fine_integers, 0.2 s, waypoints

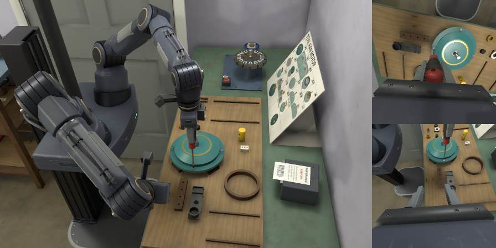R 389 -419 212, 1 71 -71, 100 -2 0, 50. L 454 -198 203, 0 0 -100, -8 100 0, 33. Base. Camera 605 -986 958, -15 74 -66, 99 15 -6
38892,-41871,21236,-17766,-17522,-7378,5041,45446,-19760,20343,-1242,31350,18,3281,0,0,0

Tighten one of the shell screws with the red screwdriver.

38910,-41873,21227,-17763,-17510,-7365,5041,45590,-19766,20801,854,31373,28,0,-2,-18,1
